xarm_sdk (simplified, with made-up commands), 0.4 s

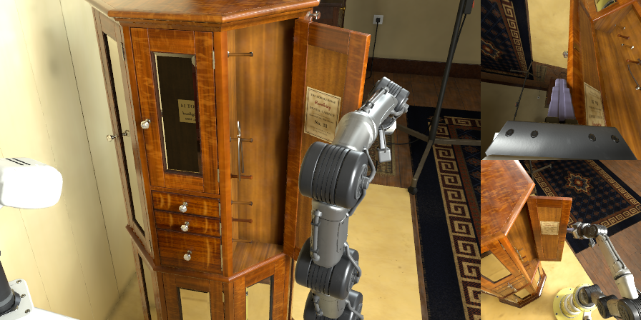R 227 -258 1190, 54 -38 -75, 56 83 -1, 0. Camera -443 463 1725, 73 -44 -52, -52 -85 -1
arm.set_servo_cartesian([227.0, -258.2, 1190.4, -179.3, 41.3, 146.4])
arm.set_gripper_position(0)

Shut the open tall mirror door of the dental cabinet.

arm.set_servo_cartesian([232.2, -177.9, 1191.1, -180.3, 39.0, 152.5])
arm.set_gripper_position(3)
